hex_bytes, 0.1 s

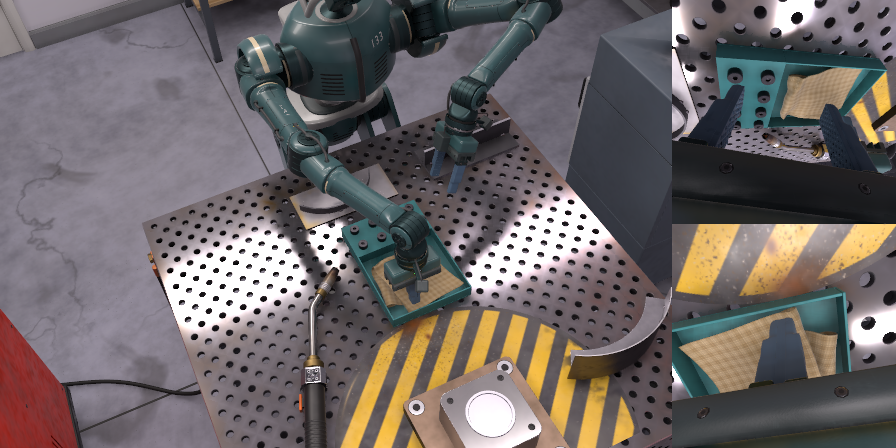R 62 1412 893, 4 99 -12, -91 -1 -40, 0. L 143 1321 1147, -26 89 -37, 39 -25 -88, 70. Base. Camera 2322, -6 79 61, 100 8 0

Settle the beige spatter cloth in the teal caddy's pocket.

7F47FF82D800800800FFF8008008008008008005C3800800800
